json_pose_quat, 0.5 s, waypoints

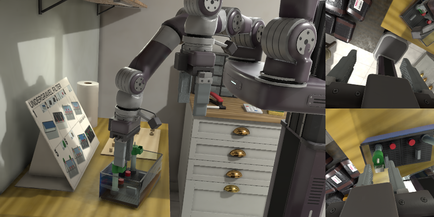R 460 186 127, 4 -1 -100, -32 -95 -1, 35. L 302 302 333, -1 -1 -100, 25 -97 0, 94. Base. Camera 398 1010 519, -4 -96 -28, -100 2 9
{"right": {"position": [0.460, 0.186, 0.127], "rotation": [0.000, -0.986, 0.164, -0.020], "gripper": 0.035}, "left": {"position": [0.302, 0.302, 0.333], "rotation": [0.002, 0.992, 0.128, -0.004], "gripper": 0.094}, "base": [0.000, 0.000, 0.000]}

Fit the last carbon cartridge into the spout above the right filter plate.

{"right": {"position": [0.460, 0.174, 0.152], "rotation": [-0.001, -0.989, 0.148, -0.020], "gripper": 0.039}, "left": {"position": [0.303, 0.302, 0.333]}}
